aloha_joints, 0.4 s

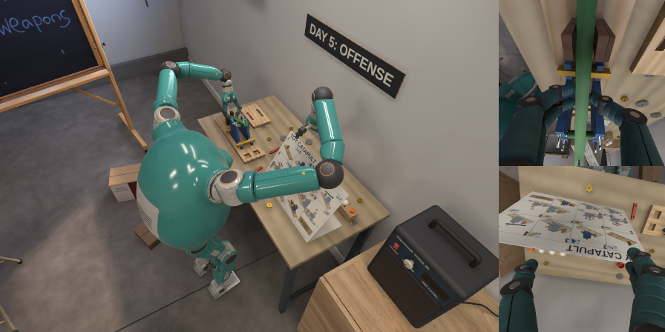R joints 110 73 -66 98 111 -106 -36, 453 -239 339, 0 0 -100, 0 100 0, 126, tips 0 -75 146, 12 74 147, -12 74 147. L joints 94 83 -95 87 -49 70 -2, 468 330 118, -13 -43 -90, 97 -23 -2, 18, tips 0 18 145, 12 -17 146, -12 -17 147. Torso joints 462. Base. Camera -309 -760 1204, 42 51 -75, 77 -64 -1
[1.632, 1.446, -1.650, 1.513, -0.856, 1.226, -0.037, 0.14, 0.000, 0.018, 0.145, 0.012, -0.017, 0.146, -0.012, -0.017, 0.147, 1.925, 1.281, -1.156, 1.717, 1.935, -1.842, -0.633, 1.00, 0.000, -0.075, 0.146, 0.012, 0.074, 0.147, -0.012, 0.074, 0.147, 0.462, 0.000, 0.000, 0.000]

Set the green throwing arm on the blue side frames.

[1.696, 1.401, -1.607, 1.413, -0.885, 1.337, -0.118, 0.19, 0.000, 0.021, 0.145, 0.012, -0.020, 0.146, -0.012, -0.021, 0.146, 1.925, 1.280, -1.156, 1.715, 1.934, -1.842, -0.634, 1.00, 0.000, -0.075, 0.146, 0.012, 0.074, 0.147, -0.012, 0.074, 0.147, 0.462, 0.000, 0.000, 0.000]
